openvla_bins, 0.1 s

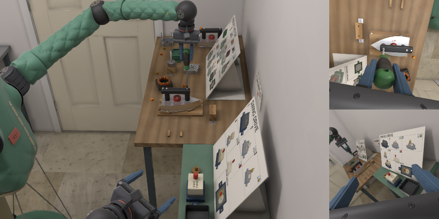R -27 217 1107, 60 -31 74, 74 56 -36, 110. L 96 -231 1753, 3 83 55, -97 -11 22, 31. Base. Camera 1151, -5 -80 -60

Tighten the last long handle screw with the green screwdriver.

128 128 128 128 128 128 255 128 128 128 129 148 142 51 128 128 128
